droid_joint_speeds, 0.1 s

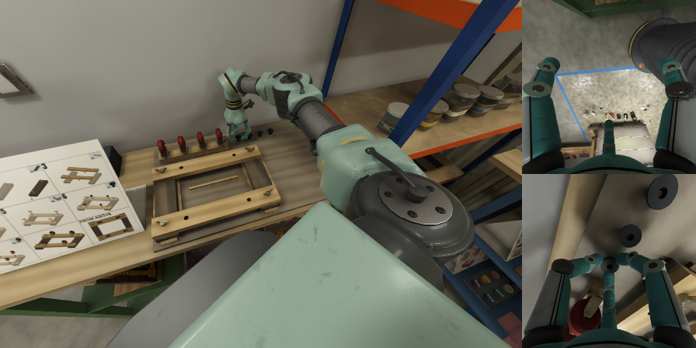R joints 81 36 -99 42 -111 90 3, 623 -412 39, 0 0 -100, -91 40 0, 23, tips 0 -19 146, 17 10 146, -17 10 146. L joints -10 121 12 122 -89 88 -81, 347 396 281, 0 0 -100, 0 -100 0, 142, tips 0 82 147, 71 -41 147, -71 -41 147. Torso joints 432. Base. Head -42 52. Camera 81 -50 600, 45 -42 -79, -68 -74 0

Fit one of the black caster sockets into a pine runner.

[0.12, 0.07, -0.03, 0.15, -0.03, 0.11, 0.04, 0.96, 0.000, 0.038, -0.026, -0.037, -0.018, -0.037, 0.039, -0.018, -0.036, 0.00, 0.00, 0.00, 0.00, 0.00, 0.00, 0.00, 0.00, 0.000, 0.000, 0.000, 0.000, 0.000, 0.000, 0.000, 0.000, 0.000, 0.000, 0.000, 0.000, 0.00, 0.00, 0.00]
